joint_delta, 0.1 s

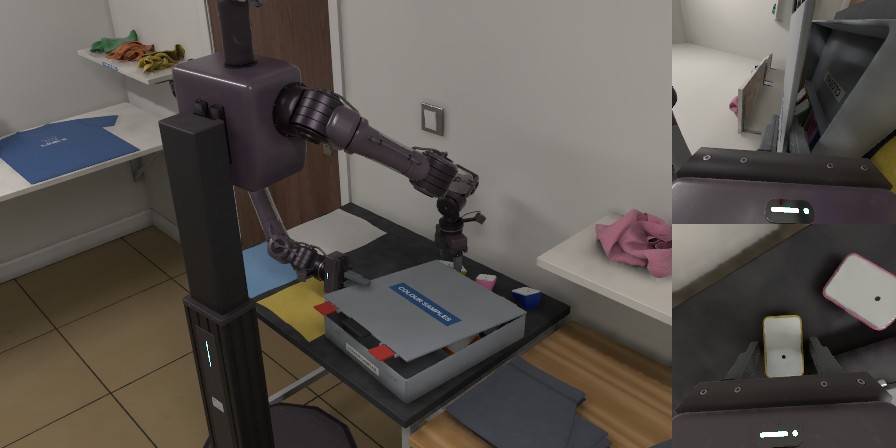R joints 47 40 -74 62 -62 -21 131, 489 -299 29, 0 -1 -100, -48 -88 1, 69. L joints 29 3 -127 68 41 17 -39, 169 -254 113, 5 -100 -4, -14 3 -99, 13. Torso joints 900. Base. Camera -972 -1297 1137, 62 62 -48, 68 -73 -6

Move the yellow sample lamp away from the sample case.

R500499500497500501499497 L501500500501500499500499 B500500500
